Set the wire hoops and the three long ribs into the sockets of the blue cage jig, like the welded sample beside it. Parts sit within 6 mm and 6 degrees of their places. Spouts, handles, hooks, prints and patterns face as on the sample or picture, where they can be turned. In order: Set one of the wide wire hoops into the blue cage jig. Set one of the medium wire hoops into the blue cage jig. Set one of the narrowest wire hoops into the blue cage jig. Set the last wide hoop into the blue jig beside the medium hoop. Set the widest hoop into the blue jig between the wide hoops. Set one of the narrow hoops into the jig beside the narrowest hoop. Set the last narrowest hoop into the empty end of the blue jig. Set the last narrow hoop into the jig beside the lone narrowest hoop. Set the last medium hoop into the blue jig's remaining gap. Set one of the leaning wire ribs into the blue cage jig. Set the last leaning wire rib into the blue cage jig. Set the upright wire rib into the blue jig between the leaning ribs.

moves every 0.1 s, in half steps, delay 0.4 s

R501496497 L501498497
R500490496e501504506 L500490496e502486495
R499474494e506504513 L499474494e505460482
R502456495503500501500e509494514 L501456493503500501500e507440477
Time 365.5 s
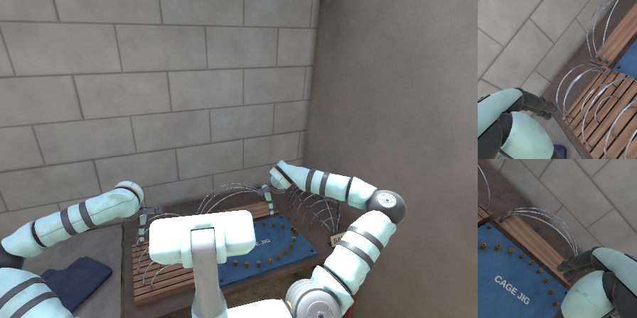C524 R525637452500600500473500596080t513490603i518589604m503590605e593595385 L424635414500600500527500404081t513510603i518411604m503410605e368610353

R502448495e505482511 L502448495e510434478
R502448495e500480513 L500448496e509440482
R499454498e499482516 L499454498e509446487
R497466503e498482514 L499464503499500498500e507450490
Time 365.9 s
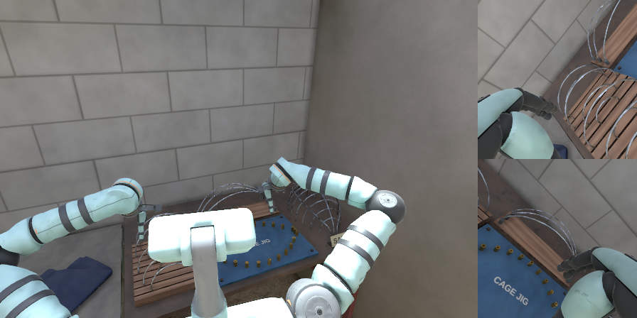C524 R525633451500600500473500596080t513490603i518589604m503590605e593596387 L424631413500600500527500404081t513510603i518411604m503410605e369605351

R497482503497500499500e498488514 L498480505e504462494
R498496501e499502512
Re499508507 L499500498500500500500
hold
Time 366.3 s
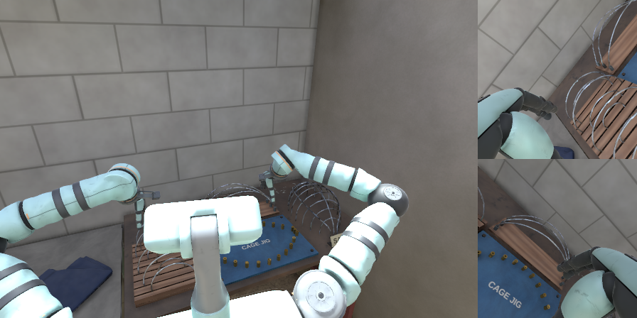C524 R525622451500600501473499596080t513490603i518589604m503590605e594591389 L424620413500600500527500404081t513510603i518411604m503410605e371589345

hold
hold
R501482497503500503500
R509422505516506510500
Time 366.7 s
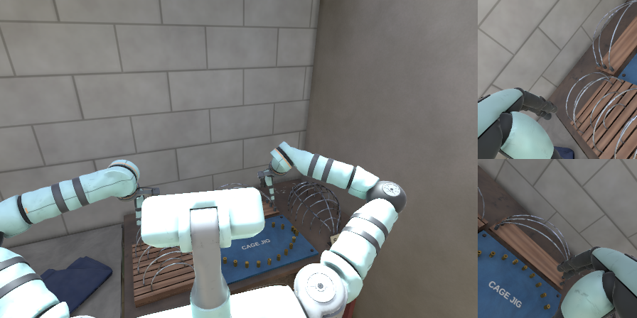C524 R525622452500600499473501596080t513490603i518589604m503590605e594591391 L424620414500600500527500404081t513510603i518411604m503410605e371587345

R526318503532514527500
R553222477550520545500
R585178427558518559500
R607200384554512563500
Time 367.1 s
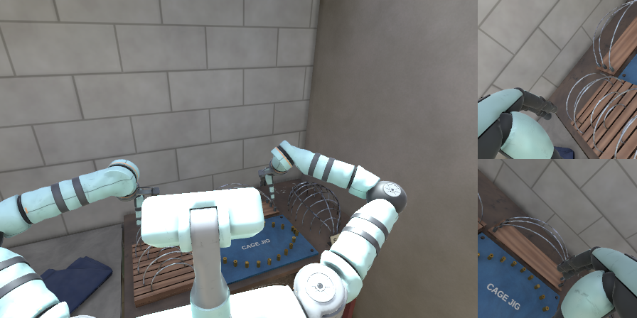C524 R526615453496600505475495597080t513490603i518589604m503590605e595590389 L424619414500600500527500404081t513510603i518411604m503410605e371587345

R601282380542506553500
R565382421526502532500
R524456471
hold
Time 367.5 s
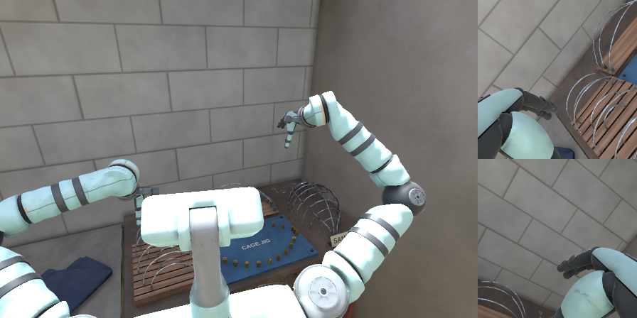C524 R539559445465586538495458590080t513490603i518589604m503590605e599585380 L424619414500600500527500404081t513510603i518411604m503410605e371587345

hold
hold
hold
hold
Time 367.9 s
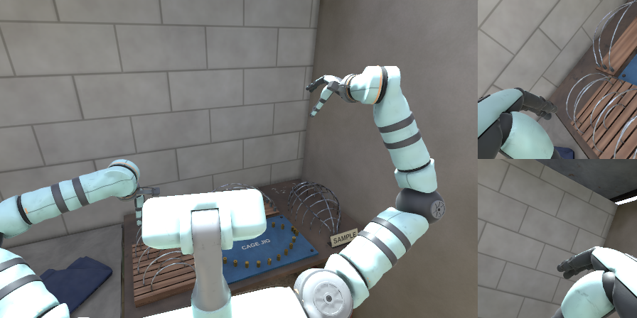C524 R550536431450570551506445583080t513490603i518589604m503590605e602584373 L424619413500600500527500404081t513510603i518411604m503410605e371587345

R503494492
R501494493
R498494492
hold
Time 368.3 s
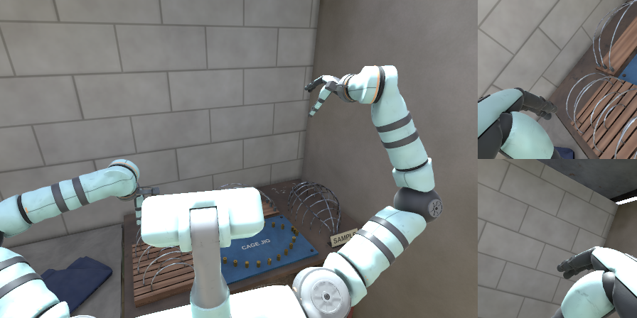C524 R550536432450570551506444583080t513490603i518589604m503590605e602584373 L424619414500600500527500404081t513510603i518411604m503410605e371587345

hold
hold
hold
B501498501
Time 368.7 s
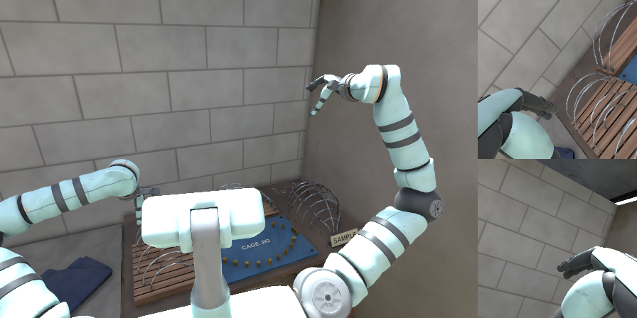C524 R550536431450570551506444583080t513490603i518589604m503590605e602583373 L424619414500600500527500404081t513510603i518411604m503410605e371587345

B503491504
B506482508
B510473512
R516502506499500503500 B513465515
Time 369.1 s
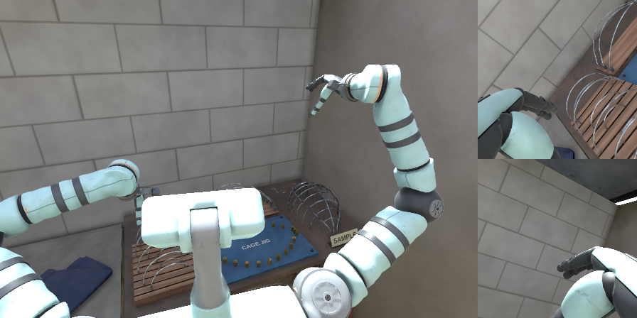C524 R550535430450570551506444583080t513490603i518589604m503590605e602583373 L424619413500600500527500404081t513510603i518411604m503410605e372587345

B515457518
B518451521
B520446523
B522442525
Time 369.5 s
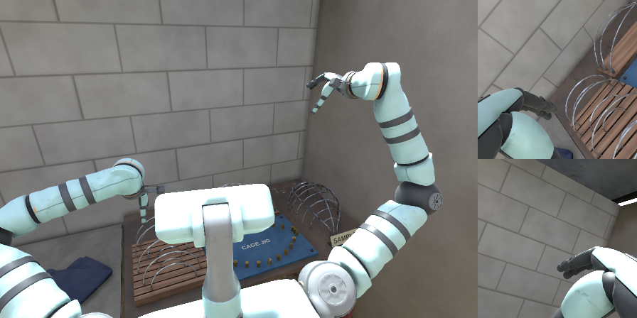C524 R553535437449570550504444583080t513490603i518589604m503590605e607583380 L428619416501600500530500405081t513510603i518411604m503410605e377587347

B523439527
B523438527
B523437527
B524438527
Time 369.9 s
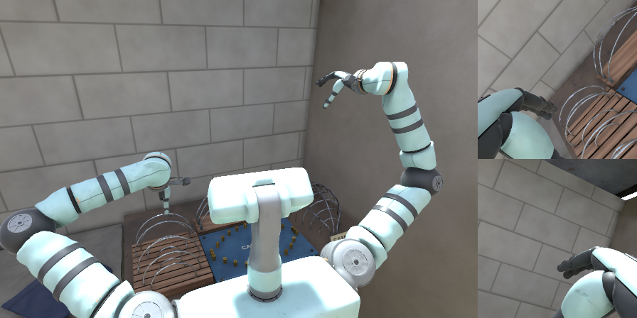C524 R567535458445570545498445583080t513490603i518589604m503590605e625583407 L443619428500600500537500407081t513510603i518411604m503410605e399587355

B523440526
B521444524
B519449522
R493494490 B517454520
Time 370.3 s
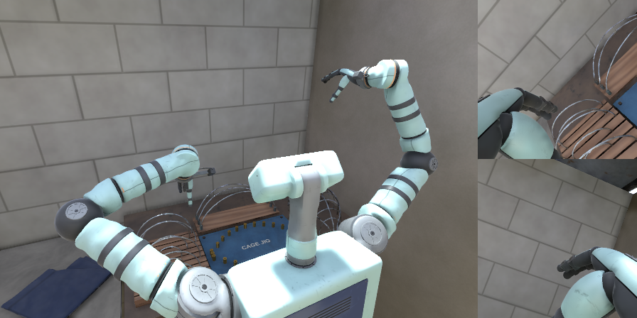C524 R579536483441570540491445583080t513490603i518589604m503590605e640583436 L458619442500600500545500411081t513510603i518411604m503410605e419587365

B514461517
B511469514
B508477510
B505485506
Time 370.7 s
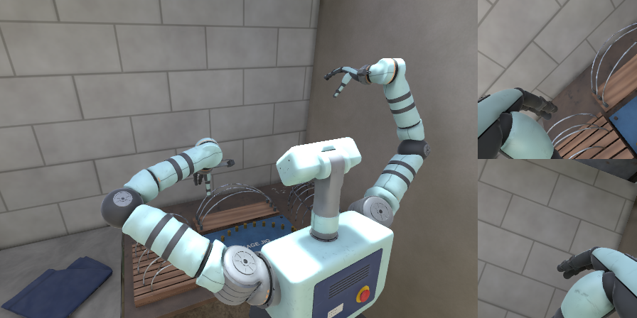C524 R587536504438570536485445582080t513490603i518589604m503590605e651583461 L469619455500600500551500414081t513510603i518411604m503410605e436587374

hold
hold
hold
hold
